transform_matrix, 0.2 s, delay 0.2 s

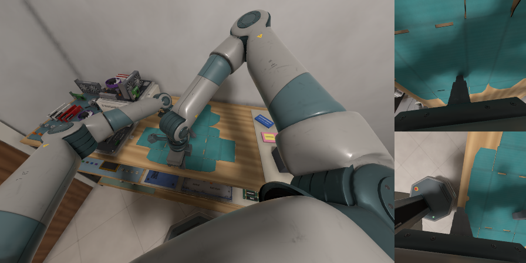R 381 -74 65, -2 1 -100, 82 -58 -2, 0. L 552 -197 19, -32 -45 -84, 82 -58 0, 0. Base. Head -24 50. Camera 126 -31 608, 58 -26 -77, -40 -92 0
right matrix: 0.576 0.818 -0.015 0.381 0.818 -0.576 0.010 -0.074 -0.001 -0.018 -1.000 0.065; gripper: 0.000
left matrix: 0.482 0.817 -0.317 0.552 0.682 -0.577 -0.450 -0.197 -0.550 0.000 -0.835 0.019; gripper: 0.000
base: 0.000 0.000 0.000
head: -0.415 0.877

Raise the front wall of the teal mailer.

right matrix: 0.577 0.817 0.003 0.380 0.817 -0.577 -0.001 -0.073 0.001 0.003 -1.000 0.033
left matrix: 0.482 0.817 -0.316 0.551 0.684 -0.576 -0.447 -0.196 -0.547 -0.001 -0.837 0.006
